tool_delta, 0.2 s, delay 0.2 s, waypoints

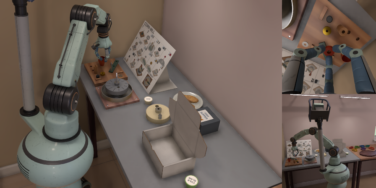R -188 957 1616, 0 100 1, -45 -1 89, 21, tips 0 -18 146, 16 9 146, -16 10 146. Base. Camera 1082, 2 60 80, 100 -3 0

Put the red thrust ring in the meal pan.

R506408459501500500480t500508497i489496495m511494495 B500500500
